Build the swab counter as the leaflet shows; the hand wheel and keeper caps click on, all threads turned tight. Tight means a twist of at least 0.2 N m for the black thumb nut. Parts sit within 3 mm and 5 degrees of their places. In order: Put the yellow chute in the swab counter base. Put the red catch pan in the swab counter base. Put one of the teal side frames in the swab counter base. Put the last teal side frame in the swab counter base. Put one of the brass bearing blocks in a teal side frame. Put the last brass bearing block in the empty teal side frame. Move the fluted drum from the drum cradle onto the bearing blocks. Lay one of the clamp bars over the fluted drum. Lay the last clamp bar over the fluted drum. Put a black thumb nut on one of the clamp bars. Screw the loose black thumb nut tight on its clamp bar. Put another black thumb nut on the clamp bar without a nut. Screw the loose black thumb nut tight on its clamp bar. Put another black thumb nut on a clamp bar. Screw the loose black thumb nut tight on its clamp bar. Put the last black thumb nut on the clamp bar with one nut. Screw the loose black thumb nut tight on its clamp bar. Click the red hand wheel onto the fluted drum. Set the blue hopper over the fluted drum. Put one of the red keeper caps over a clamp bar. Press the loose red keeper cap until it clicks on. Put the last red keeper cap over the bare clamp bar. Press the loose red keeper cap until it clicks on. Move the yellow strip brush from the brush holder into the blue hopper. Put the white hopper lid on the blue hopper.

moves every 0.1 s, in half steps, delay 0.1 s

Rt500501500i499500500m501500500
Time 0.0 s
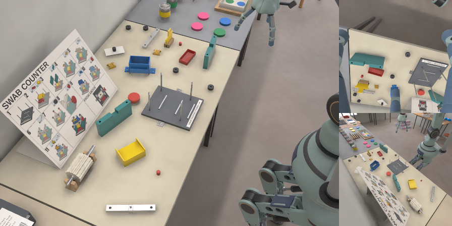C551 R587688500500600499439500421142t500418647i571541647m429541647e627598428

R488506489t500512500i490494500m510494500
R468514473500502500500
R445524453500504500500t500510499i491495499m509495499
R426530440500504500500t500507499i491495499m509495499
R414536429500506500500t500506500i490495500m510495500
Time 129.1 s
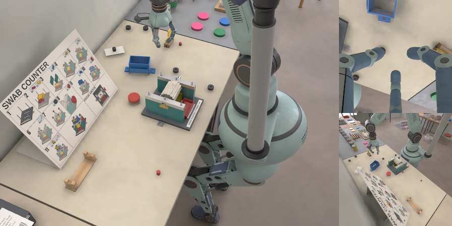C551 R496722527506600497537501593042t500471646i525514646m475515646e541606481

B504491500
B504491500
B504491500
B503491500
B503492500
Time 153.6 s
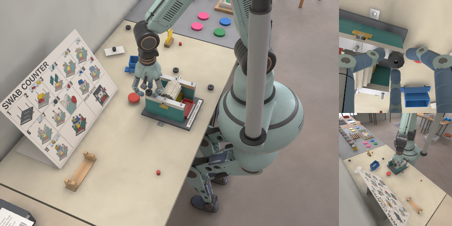C551 R486726457501600501408501539037t500473646i523513646m477513647e544601469

R500500500498384501500
R501500502499380498500
R500500500500382500500
R499500498500384500500
R500500500500380500500
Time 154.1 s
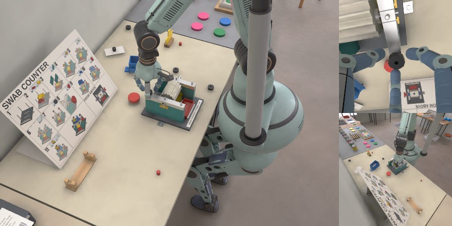C551 R486726457500600501425501434037t500473646i523513646m477513647e545600470

R500500500499382498500
R500500500499380498500
R500500500500382500500
R500500500500380500500
R500500500500380500500
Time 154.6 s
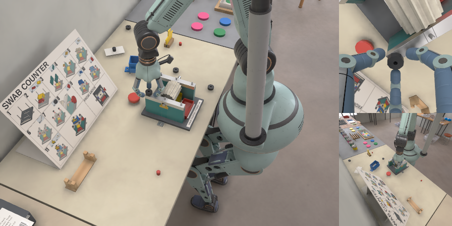C551 R486726457501600500527500404037t500473646i523513646m477513647e544600470

R500500500500384500500
R501500502500382500500
R500500500500380500500
R500500500500388500500
R500500500500430500500
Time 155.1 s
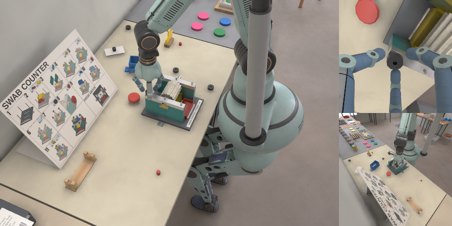C551 R486726457501600500598499481037t500473646i523513646m477513647e544600470

hold
R500500500500496500500
hold
hold
Rt500505500i495497500m505497500
R498500501500502500500t500511500i490494500m510494500
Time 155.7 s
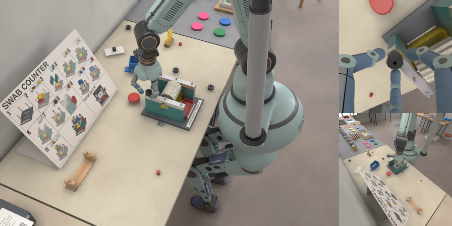C551 R486726457501600500600499502037t500474646i523513646m477513647e544600470

Rt500511500i490494500m510494500
R500500500500508500500t500502499i496498498m504498498
R502500499500550500500t500508495i489494493m513492492
R500500500500594500500t500516490i480489486m522487485
R500498500500616500500t500518490i478489486m522486485
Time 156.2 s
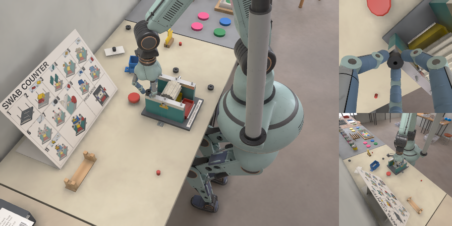C551 R486726457501600500597499475021t500481646i516508645m484510646e544601470

R500498500500618500500t500519490i476489485m524484483
R500498500500618500500t500520489i473488483m526482481
R500498500500620500500t500521488i472488481m527481479
R500498500500620500500
R498496501500620500500
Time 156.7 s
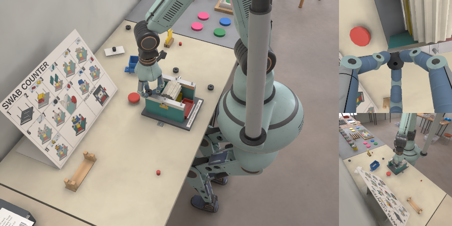C551 R486726457501600500521500402019t500483645i516507645m485510646e544601470

R498496501502620499500
R498498501502618499500
R498498501501618502500
R498496501501616502500i471489481m526480479
R499496503500618500500
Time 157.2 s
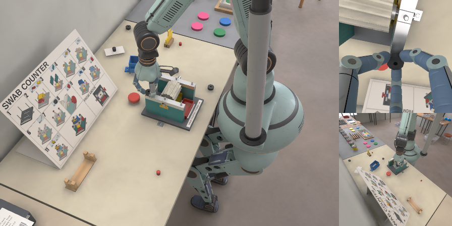C551 R486726456501600501420501440019t500483645i516507645m486510645e544601469

R499498503500618500500
R499498503500620500500
R501496502500620500500i471491481m525479479
R501496502500618500500
R501498502500618500500
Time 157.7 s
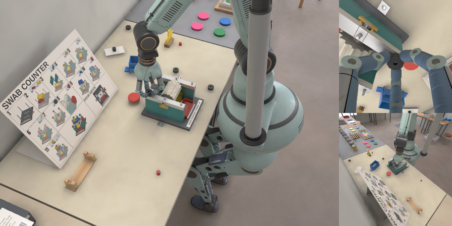C551 R486726456501600500411501545019t500483645i515507645m485509645e544601470

R501498502502618499500
R501496502502620499500
R501496502500618500500
R503498501501618502500
R503496501501618502500
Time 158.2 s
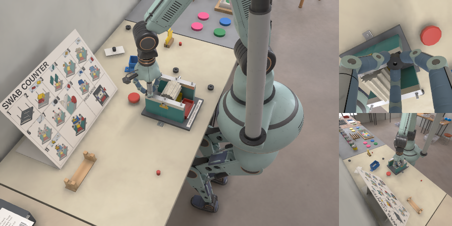C551 R486726456501600500501500600019t500482645i514508645m484509646e544601470

R503496501500620500500
R503498501500618500500
R502498499502610499500
R502496499500570500500i473490482m527480478
R502496499500526500500
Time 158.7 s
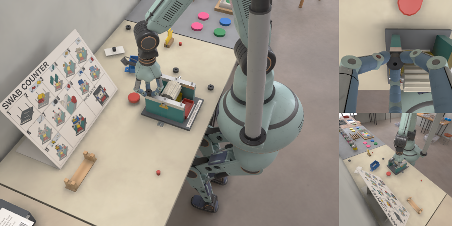C551 R486726457501600500587499549019t500483645i514508645m484509646e544601470

hold
hold
R502496499500496500500t500516492i479491488m522485485
R502496499500486500500t500506498i492497497m508494496
R502496499500448500500t500499500i501500500m499500500
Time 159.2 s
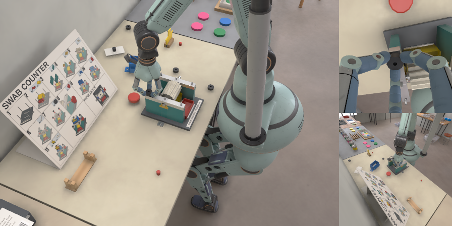C551 R486726457501600500589499546019t500482645i514508645m484509646e544601470

R502496499500408500500t500497500i503502500m498501500
R502498499500390500500t500496499i504502499m496502499
R500498500500384500500
R500500500499382498500t500499500i502501500m498502500
R500500500499382498500i502501501m498502501
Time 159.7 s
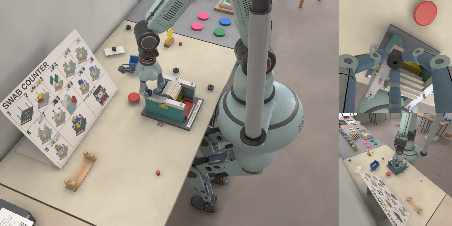C551 R486726457501600500519500598029t500477645i519510645m479511645e544601470

R500500500500380500500t500498501i503502501
R500500500500382500500t500497501i503502501m498502501
R500500500500382500500t500497501i503502501
R499500498500382500500
R499500498499380498500
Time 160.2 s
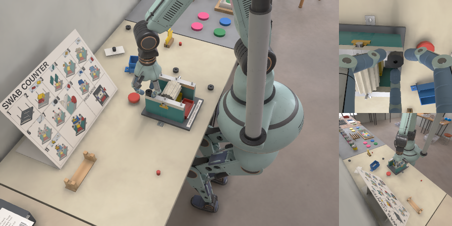C551 R486726457501600501420500560035t500475646i522512646m477513647e544600470

R500500500499382498500t500499500
R500500500500382500500
R500500500500380500500
R500500500499380498500
R500500500499382498500
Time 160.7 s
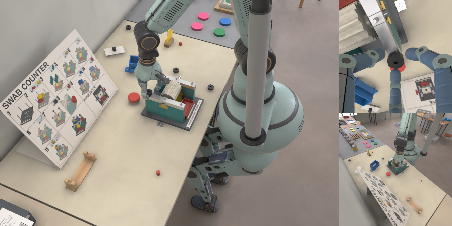C551 R486726457501600501412501453037t500473646i523513646m477513647e544600470

R500500500500382500500
R500500500500380500500
R500500500500382500500
R500500500499384498500
R500500500499382498500
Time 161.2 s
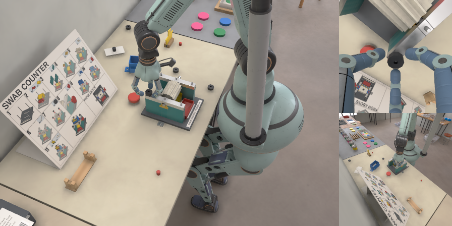C551 R486726457500600501504501400037t500473646i523513646m477513647e544600470

R500500500500380500500
R500500500500382500500
R500500500500384500500
R500500500500382500500
R500500500500390500500
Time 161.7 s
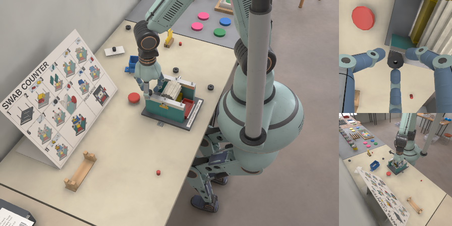C551 R486726457501600500592500460037t500473646i523513646m477513647e544600470

R500500500500430500500
hold
hold
hold
R501502502t500511500i490495500m510494500
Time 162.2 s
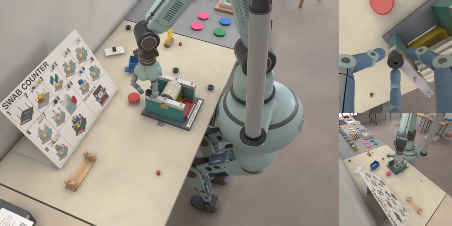C551 R486726457501600500600499501037t500473646i523513646m477513647e544600470

R501502502497500499500
Rt500511500i490494500m510494500
R500500500500508500500t500505497i494496496m508496495
R502502499502550499500t500514491i483490488m520489486
R502502499502594499500t500520487i476486482m526484480
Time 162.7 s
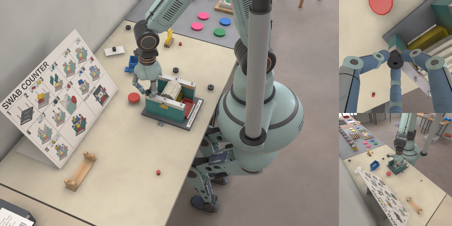C551 R486726457501600500599499485020t500481646i516507646m485510646e544601470

R500498500500614500500t500517491i479491487m521486486
R501498502500618500500t500518490i476491485m522484484
R501498502500618500500t500521488i473490482m525482481
R500498500502618499500i472489481m526481480
R500498500502620499500t500521488m526481479
